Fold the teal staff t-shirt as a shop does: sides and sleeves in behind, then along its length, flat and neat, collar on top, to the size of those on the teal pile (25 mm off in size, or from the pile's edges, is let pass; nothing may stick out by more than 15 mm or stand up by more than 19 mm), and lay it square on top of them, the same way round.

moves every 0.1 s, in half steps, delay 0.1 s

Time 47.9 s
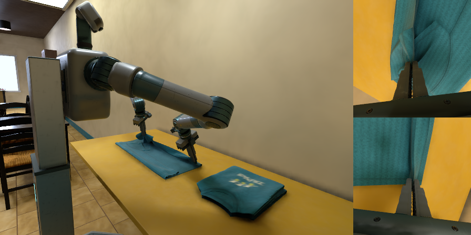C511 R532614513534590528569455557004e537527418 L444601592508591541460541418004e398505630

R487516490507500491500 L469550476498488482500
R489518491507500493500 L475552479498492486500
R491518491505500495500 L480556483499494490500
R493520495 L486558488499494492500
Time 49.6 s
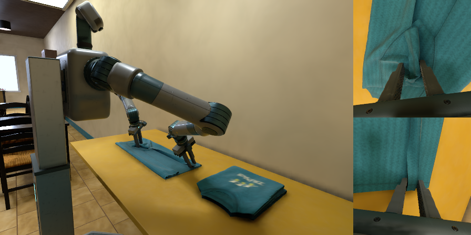C511 R529619511536588530568453556024e536531416 L439618588510595531469532410036e390516631

R491500495493500509500 L498502498473500510500
R489500493491500511500 L496506497469500510500
R487502490490500513500e508482515 L495508495467500510500e473476510
R486502488488500514500 L497508490469500508497
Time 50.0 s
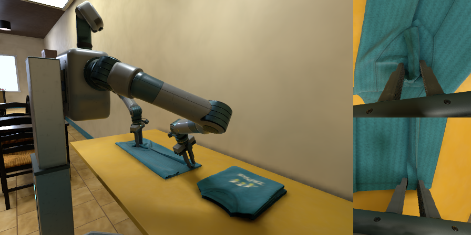C511 R528619510531592526571460558024e536529418 L439619588504599514468515407036e385512633

R482502486486500516500 L494506487477500507509
R482502484486500516500 L494504483484500504504
R480502483486500516500 L491502475490500503500
R477502481486500516500 L488502467492500503490
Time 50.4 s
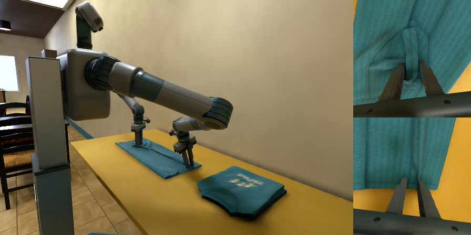C511 R525620507522596518574471561024e538526420 L438620585501600503468503405036e383511634

R475502481486500516500 L485502460
R473502479486500516500 L482500458496500501496
R473502479486500516500 L482500458
R475500479486500518500 L483498460500500500496
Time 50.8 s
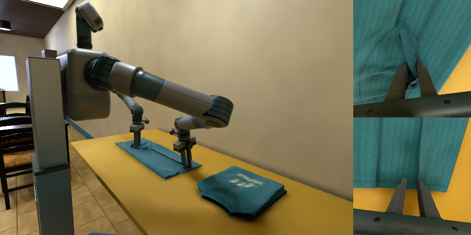C511 R521621504513599510576483563024e538525421 L435620579500600500468500405022e384513633

R475500479486500518500 L484498458e521510493
R475500479486500516500 L484500458500500500497
R477500481488500514500 L485500462
R478498483491500511500 L486498470
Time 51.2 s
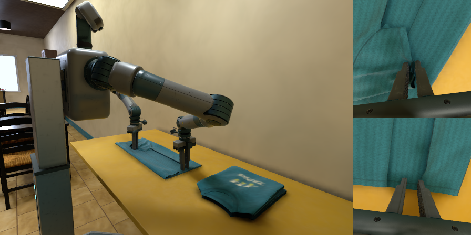C511 R517621501503600503577496564024e539524423 L433620572500600500468500405015e386515632

R480492485495500507500 L491492479500502500500
R482484484497500504506 L492486489500504500500
R484468486 L493472495500508500500
R486452488500500500506 L494458499500510500500
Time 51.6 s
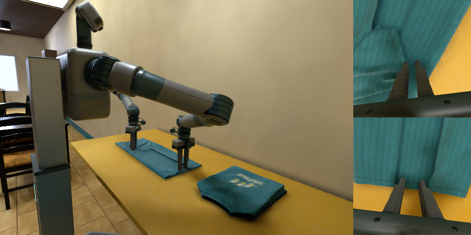C511 R514619498500600500577500563030e539523422 L432619569500600500466500406015e387515632

R489436491e509462493 L494444501500514500500
R491430493e509460495 L494440503500516500500e499448508
R493446495 L494452503500514500500e499458506
hold
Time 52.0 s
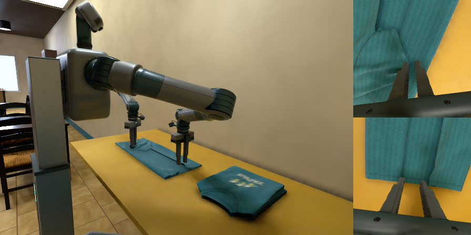C511 R513608497500600501577499564036e540517420 L431609570500600500458501409015e386508633

hold
hold
hold
L504498516500506500494
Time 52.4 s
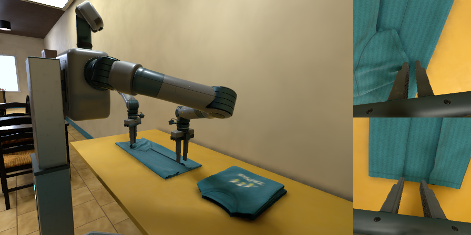C511 R513607497500600500577500564036e540517420 L431608570500600500457500410015e386507633

L510498533500514500485
L514500545500520500500
L514502545500522500500
L512502543500520500500
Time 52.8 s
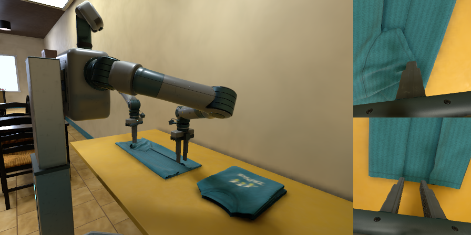C511 R513607497500600500577500564036e540517420 L433609576500600500448500414000e384504634

L512502541500518500500
L508506541500516500500
L505514540500516500500e490488503
L503522538500514500500
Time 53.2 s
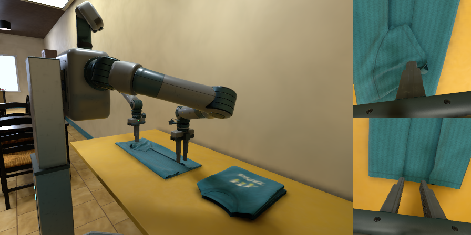C511 R513607497500600500577500564036e540517420 L435610583500600500440500420000e381502635

L503528534502512500500
L499528524
L496528513500504500500
L493526505
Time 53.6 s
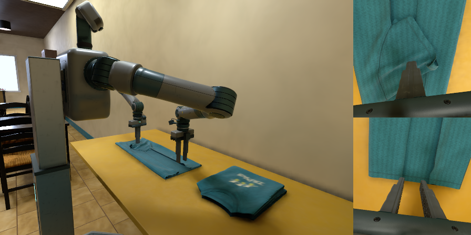C511 R513607497500600500577500564036e540517420 L435615588500600500435500424000e380503635

L492524501
L490520499
L490514497
L487508494
